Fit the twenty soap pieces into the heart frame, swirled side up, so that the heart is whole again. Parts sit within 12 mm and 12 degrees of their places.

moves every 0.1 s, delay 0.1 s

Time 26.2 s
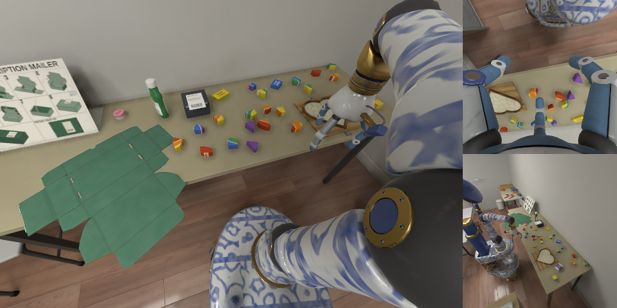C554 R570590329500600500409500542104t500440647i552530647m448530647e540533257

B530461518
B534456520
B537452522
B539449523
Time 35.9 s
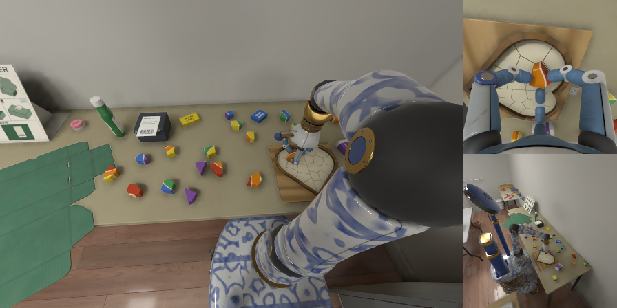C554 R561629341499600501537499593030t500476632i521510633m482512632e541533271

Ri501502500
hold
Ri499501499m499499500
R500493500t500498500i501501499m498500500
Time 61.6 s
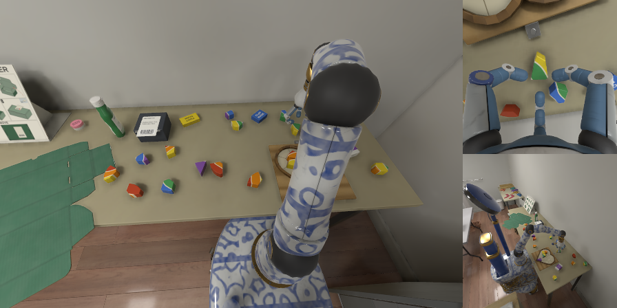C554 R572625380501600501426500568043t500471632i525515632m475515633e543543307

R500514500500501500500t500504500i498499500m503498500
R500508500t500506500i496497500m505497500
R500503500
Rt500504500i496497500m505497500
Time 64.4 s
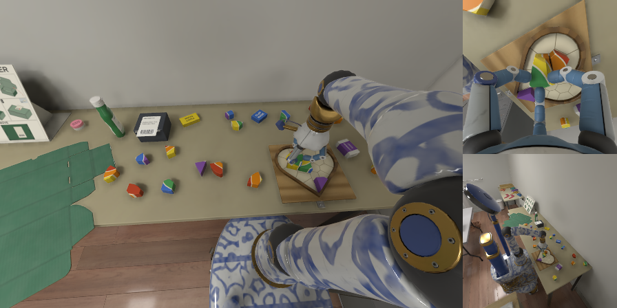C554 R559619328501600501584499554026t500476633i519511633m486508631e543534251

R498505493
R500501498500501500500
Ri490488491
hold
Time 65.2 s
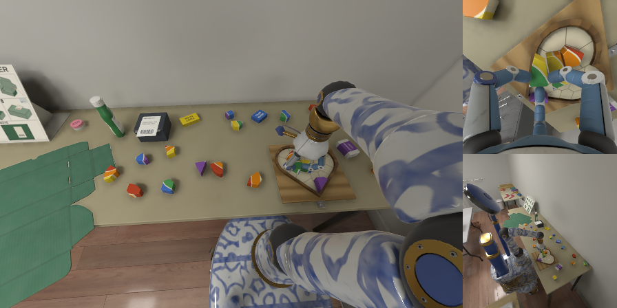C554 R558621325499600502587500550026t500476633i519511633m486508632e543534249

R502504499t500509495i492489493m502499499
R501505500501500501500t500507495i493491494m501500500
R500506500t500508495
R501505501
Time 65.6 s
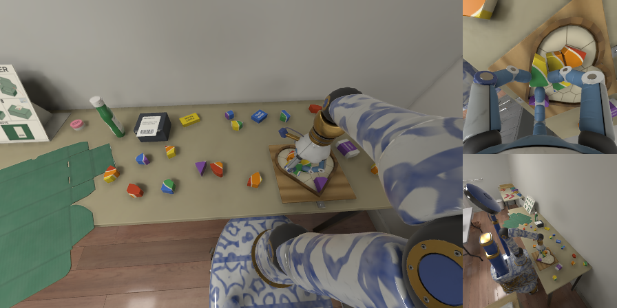C554 R559623325496600504587502549026t500476633i519511633m486508632e543534249

R501505502t500508495m500499500
R501505502
R502504502i493492494m499500500
R501504502t500505496i495494496
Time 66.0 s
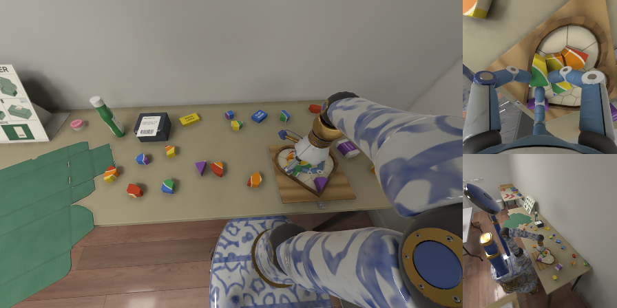C554 R559626325496600504587502549026t500476633i519511633m486508632e543534251

R500505501t500505497i495495496m503499497
R499505500t500504498i496495497m502499498
R499504500t500501500i499498499m501500500
Rt500499500i501500500m499500501
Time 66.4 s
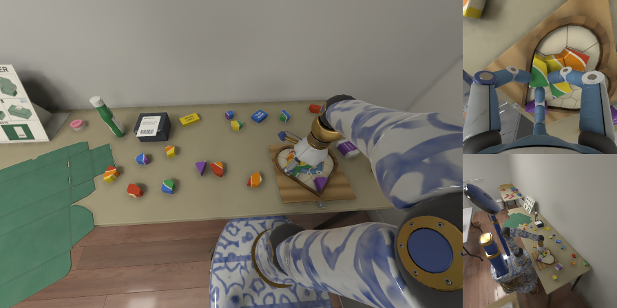C554 R559628326496600504587502549026t500477632i519511633m485508632e543534252

Rt500499500i501501500m498501501
Rt500498500i502501500
Rt500498500i502501500m494504500
Rt500499500i502501500
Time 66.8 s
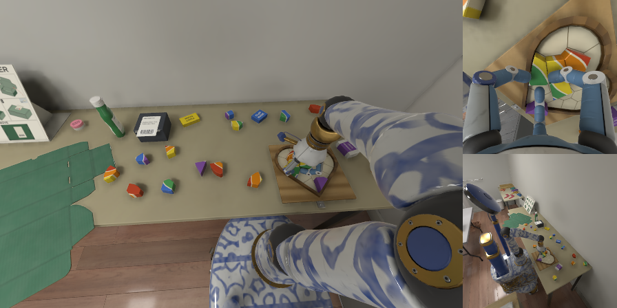C554 R559628326496600504587502549029t500475632i520512633m484509633e543534252

hold
hold
R500491500t500499500i502501500m497502500
R500482503500498500500t500494500i506503500m493504500
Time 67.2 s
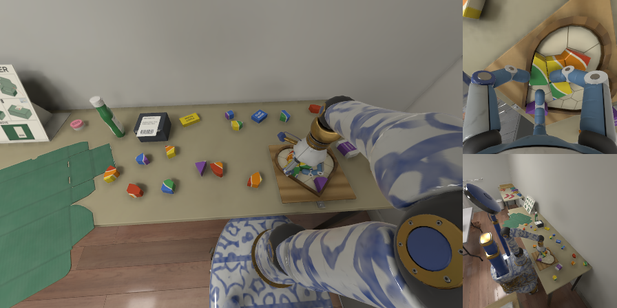C554 R559628326496600504587502549034t500474632i522513633m479512632e543534251

R501479517500490499500
R502481534500482499500
R503488548500475498500
R503496555501469498500
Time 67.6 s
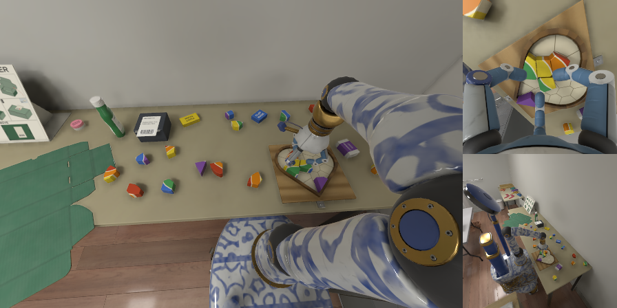C554 R560619336497600503576501565047t500469632i527516633m473516632e543532263

R503500559501467498500
R504501560501467498500
R504502560501466498500
R503503560501466499500
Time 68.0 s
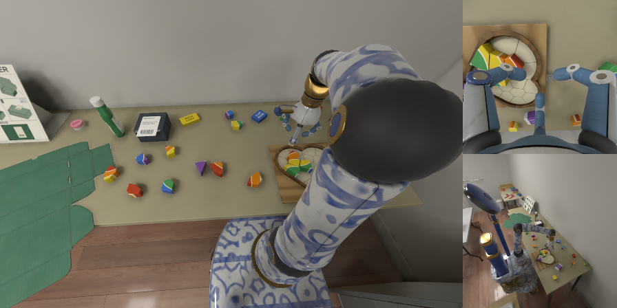C554 R562618362499600501535499594048t500468632i527516633m472516632e539536290

R503505558501468499500
R503508555501470499500
R503510546501476499500
R503509537501482499500
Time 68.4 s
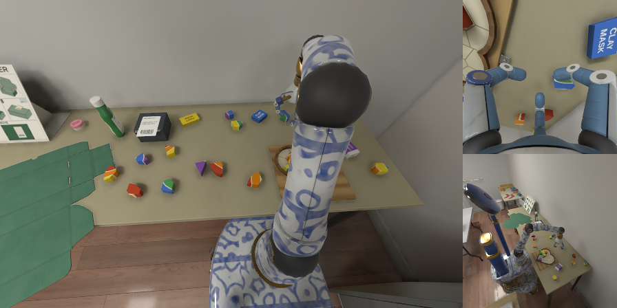C554 R563620386500600500489500599048t500468632i527516633m472516632e540546312

R502507526501490499500
R501505517
R501502508501499500500
R501501502
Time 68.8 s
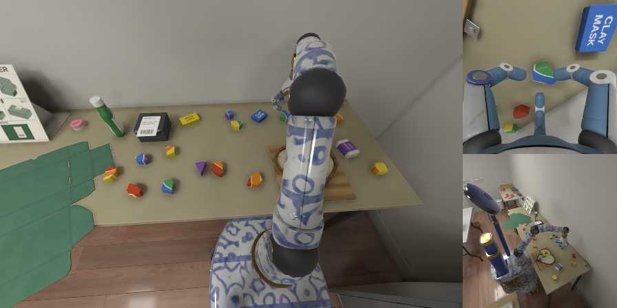C554 R564623397501600500476500597048t500468632i527516633m472516632e541552320

R500500500
hold
R500501500
R501508499
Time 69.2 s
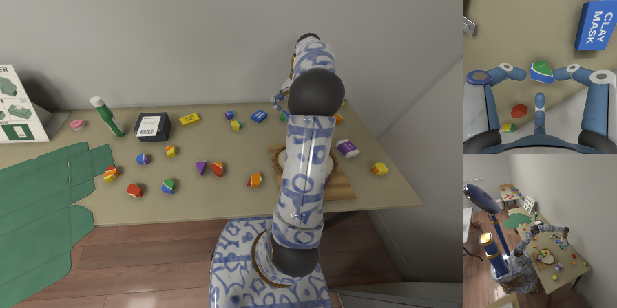C554 R564623397501600500476500597048t500468632i527516633m472516632e541552320

R502514499
R501515500e496502503
R500512500t500502500i498499500m503499500
R500507500t500504500i496498500m504497500
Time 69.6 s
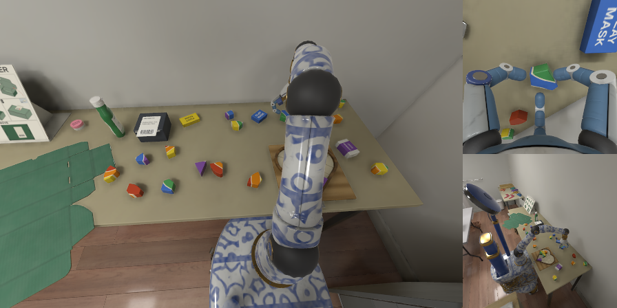C554 R564629397501600500476500597047t500469632i527516633m473516632e540553321

R501503500i495497500
R500501500i495497500m504497500
Rt500506500i495497500m504498500
Ri495497500m504498500
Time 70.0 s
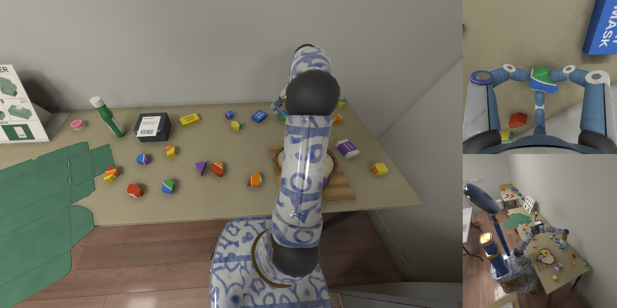C554 R564630397501600500476500597035t500474633i522512633m477513633e540553321

Ri500500499m500501500
Rt500500499i496498498m504498498
Rt500501498i494496496m506496496
R500499500t500502498
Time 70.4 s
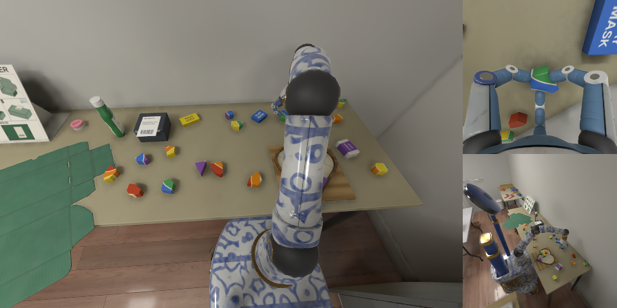C554 R564630397501600500476500597035t500474632i521512633m477513633e540553321

R500491500i493497497m507497497
R500480497500502500500t500505498i492497497m508497497
R500470485500508500500i492497496m508496496
R500466472500516500500t500506497i491496495m509496495
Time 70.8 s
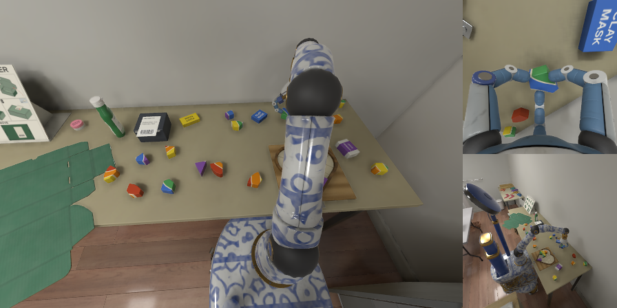C554 R564623394501600501481500598035t500474632i521511633m477513633e540550317

R501477455500527500500i490496495m510495495
R502490442500537500500t500506497i489495494m510494494
R502497436500541500500
R502499435499542500500t500507496i488495493m512493493
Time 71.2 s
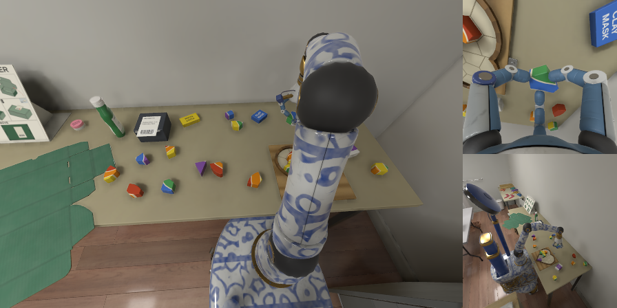C554 R565617371501600502531498595034t500474632i521511633m477512633e538538295

R501499436499541500500t500508496i487494493m513493493
R501500436499541500500
R501500436499541501500t500509496i486494492m514493492
R501500439499539501500
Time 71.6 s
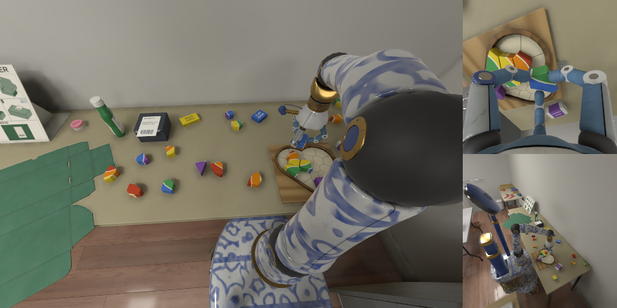C554 R565617342501600502581498559034t500475633i521511633m477512633e543532267

R501502447498532500500
R501503457498523500500
R501505471499513500500
R501507482499506500500
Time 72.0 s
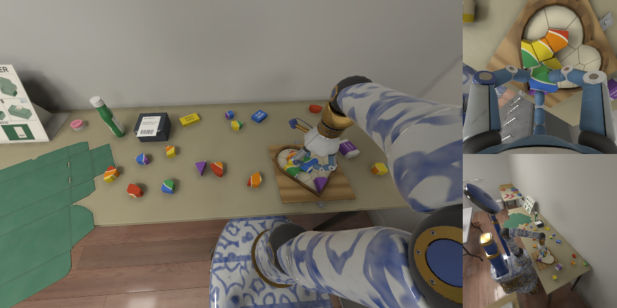C554 R565619324501600501596499526034t500475633i521512633m477513633e546534248

R500505492
hold
hold
hold
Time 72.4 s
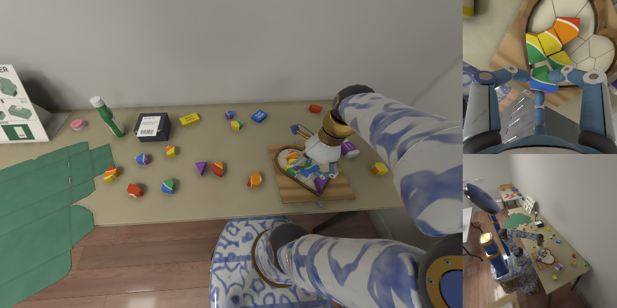C554 R565620322501600500597499525034t500475633i521512633m477513633e546535247

R500502500
R500504500
R500505500500500501500
R500505500
